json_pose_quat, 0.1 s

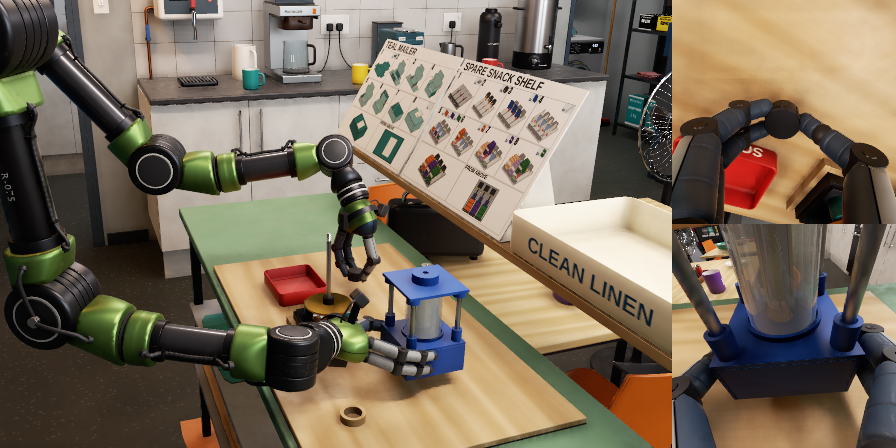R 625 -329 69, 96 0 -26, -1 -100 0, 93, tips 0 -54 145, 12 56 147, -12 56 147. L 662 -12 54, 0 0 -100, 34 -94 0, 21, tips 0 20 145, 12 -18 146, -12 -19 146. Base. Camera 166 -1206 644, 33 87 -35, 94 -35 1
{"right": {"position": [0.625, -0.329, 0.069], "rotation": [0.001, 0.795, -0.003, 0.607], "gripper": 0.093, "thumb": [0.000, -0.054, 0.145], "index": [0.012, 0.056, 0.147], "middle": [-0.012, 0.056, 0.147]}, "left": {"position": [0.662, -0.012, 0.054], "rotation": [0.001, -0.985, -0.172, 0.001], "gripper": 0.021, "thumb": [0.000, 0.020, 0.145], "index": [0.012, -0.018, 0.146], "middle": [-0.012, -0.019, 0.146]}, "base": [0.000, 0.000, 0.000]}

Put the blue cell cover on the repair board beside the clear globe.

{"right": {"position": [0.624, -0.329, 0.048], "rotation": [0.001, 0.794, -0.003, 0.608], "gripper": 0.078, "thumb": [0.000, -0.008, 0.137], "index": [0.012, 0.017, 0.143], "middle": [-0.012, 0.017, 0.143]}, "left": {"position": [0.662, -0.012, 0.032], "rotation": [0.000, -0.985, -0.172, 0.001], "gripper": 0.007, "thumb": [0.000, 0.009, 0.141], "index": [0.012, -0.011, 0.143], "middle": [-0.012, -0.011, 0.142]}}
